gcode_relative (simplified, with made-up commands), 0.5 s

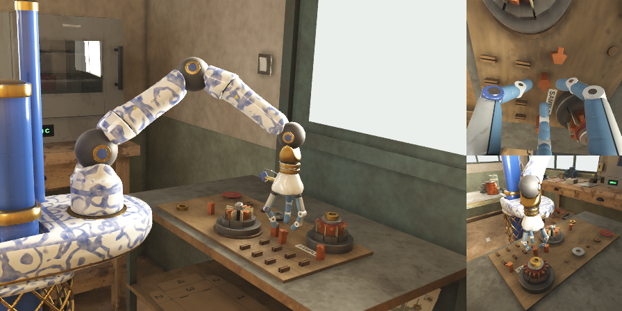R 495 -293 74, 0 0 -100, 93 -38 0, 45, tips 0 -31 147, 27 15 146, -27 15 146. Base. Camera -486 -1284 583, 60 76 -23, 79 -61 5

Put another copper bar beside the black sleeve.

G91 G1 X0.1 Y-0.4 Z-18.3 A0.0 B0.0 C0.0 S28.5
M100 (thumb) 0.0 6.2 0.0
M100 (index) -2.4 -1.3 0.0
M100 (middle) 4.4 -3.3 0.0
